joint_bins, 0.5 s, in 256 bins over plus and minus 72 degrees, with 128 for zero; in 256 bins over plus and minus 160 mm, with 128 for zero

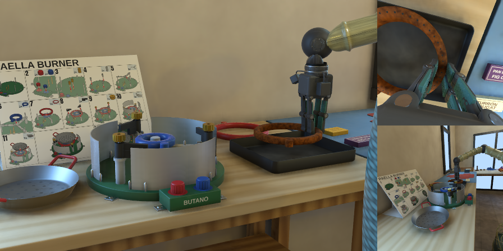R joints 134 56 42 111 108 74 55, 682 -357 59, 0 0 -100, -23 -97 0, 21. Torso joints 534. Base. Camera -290 748 406, 80 -55 -24, -57 -82 0

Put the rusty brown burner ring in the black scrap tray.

123 127 126 130 124 122 131 0 128 128 128 128
